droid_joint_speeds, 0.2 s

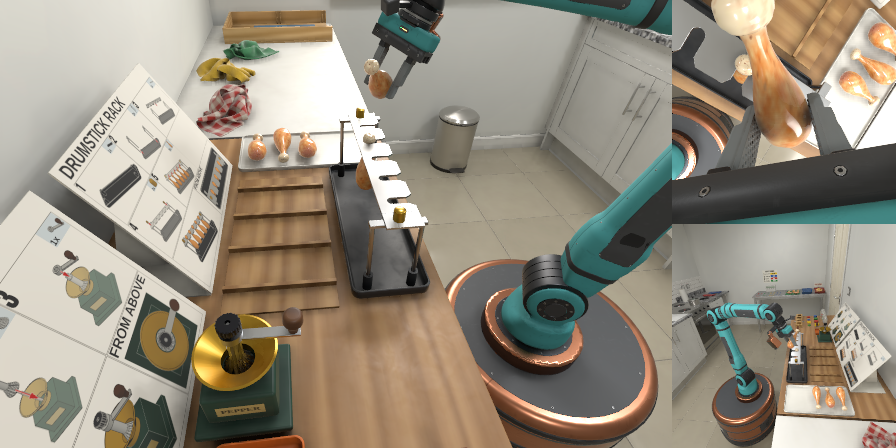R joints 38 -18 102 12 74 105, 469 -265 1113, 41 -6 -91, 52 -80 29, 44. Camera 798 410 1394, -25 -71 -65, -95 33 1

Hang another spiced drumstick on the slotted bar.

[-0.22, -0.36, 0.41, 0.32, -0.42, 0.60, 0.67]
